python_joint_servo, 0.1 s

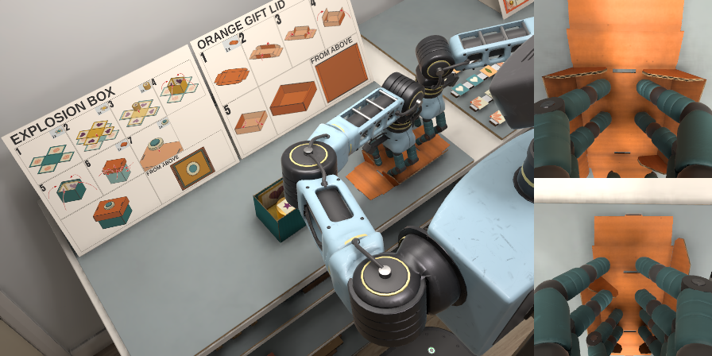R joints 82 59 -96 115 -100 80 56, 423 -222 897, 1 0 -100, -100 -2 -1, 23, tips 18 -20 131, 19 19 131, -19 20 131, -19 -19 131. L joints 77 -9 -97 69 -100 81 82, 409 -128 866, 0 -1 -100, 100 3 0, 23, tips 19 20 131, 19 -19 131, -19 -20 131, -19 20 131. Torso joints 714. Base. Camera -110 489 1870, 53 -29 -80, -57 -82 -8
right.servo_j([1.425, 1.025, -1.675, 2.007, -1.748, 1.396, 0.979])
right.gripper.move(0.023)
right.move_thumb(0.018, -0.020, 0.131)
right.move_index(0.019, 0.019, 0.131)
right.move_middle(-0.019, 0.020, 0.131)
right.move_ring(-0.019, -0.019, 0.131)
left.servo_j([1.344, -0.160, -1.691, 1.210, -1.753, 1.409, 1.423])
left.gripper.move(0.023)
left.move_thumb(0.019, 0.020, 0.131)
left.move_index(0.019, -0.019, 0.131)
left.move_middle(-0.019, -0.020, 0.131)
left.move_ring(-0.019, 0.020, 0.131)
torso.move(0.714)
base.move(0.000, 0.000, 0.000)

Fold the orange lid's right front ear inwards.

right.servo_j([1.433, 1.194, -1.671, 2.171, -1.749, 1.415, 0.969])
right.move_index(0.019, 0.020, 0.131)
right.move_ring(-0.019, -0.020, 0.131)
left.servo_j([1.338, -0.156, -1.694, 1.210, -1.755, 1.402, 1.420])
